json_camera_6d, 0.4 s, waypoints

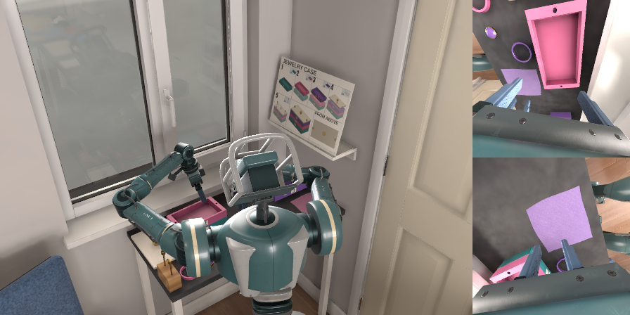R 27 218 1795, 2 85 52, 37 48 -80, 40. L -148 141 1787, 26 79 56, -28 -49 82, 110. Base. Camera 1240, -2 -85 -52
{"right": {"position": [0.027, 0.218, 1.795], "rotation": [0.930, -0.205, 0.306, 0.368, 0.478, -0.798], "gripper": 0.040}, "left": {"position": [-0.148, 0.141, 1.787], "rotation": [-0.924, 0.370, -0.097, -0.284, -0.493, 0.822], "gripper": 0.110}, "base": [0.000, 0.000, 0.000]}

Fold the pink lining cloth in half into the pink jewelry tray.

{"right": {"position": [0.026, 0.218, 1.795], "rotation": [0.930, -0.207, 0.305, 0.368, 0.478, -0.798], "gripper": 0.040}, "left": {"position": [-0.149, 0.141, 1.787], "rotation": [-0.923, 0.371, -0.096, -0.284, -0.494, 0.821], "gripper": 0.110}, "base": [-0.005, 0.004, -0.081]}
